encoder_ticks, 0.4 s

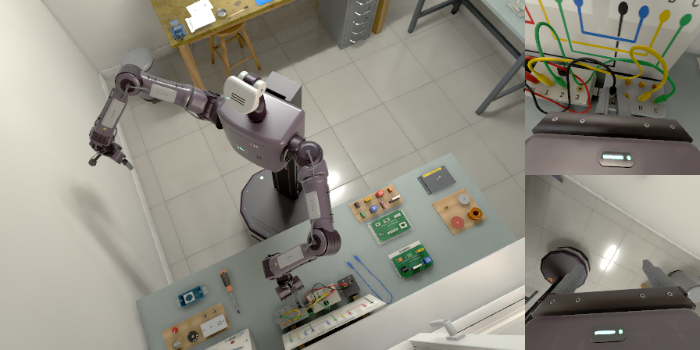R joints -33 129 -19 86 -33 35 111, 404 -591 211, 0 0 -100, 0 -100 0, 110. L joints 82 42 -131 86 -62 -47 -154, 500 433 57, 34 65 -68, 89 -46 0, 11. Torso joints 782. Base. Camera 585 482 1729, -28 -28 -92, -54 84 -9
1676,3516,1831,3029,1676,2449,3314,110,2986,2528,555,3026,1346,1514,292,11,782,0,0,2048

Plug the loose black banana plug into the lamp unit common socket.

1680,3514,1827,3031,1677,2448,3312,110,2990,2532,557,3032,1342,1515,293,26,782,0,0,2048
